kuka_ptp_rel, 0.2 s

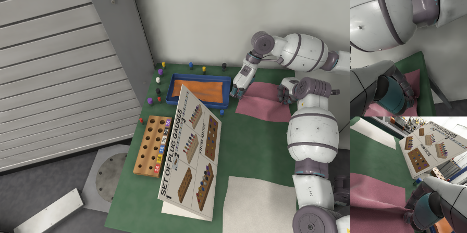R joints 23 28 -3 96 59 -83 -55, 626 -299 20, 5 -1 -100, 46 89 1, 0, tips 22 51 151, 30 69 154, 6 66 152. L joints 51 8 -80 103 25 -67 23, 430 -305 20, 6 2 -100, -44 90 -1, 0, tips 22 -49 152, 30 -68 154, 6 -67 153. Torso joints 554. Base. Camera 596 404 945, 27 -47 -84, -94 -30 -14

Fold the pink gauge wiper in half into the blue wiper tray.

R: SET_thumb({thumb_x -0.2, thumb_y 1.0, thumb_z -0.6})
R: SET_index({index_x 0.0, index_y -2.3, index_z -0.5})
R: SET_middle({middle_x -0.1, middle_y -1.8, middle_z 0.4})
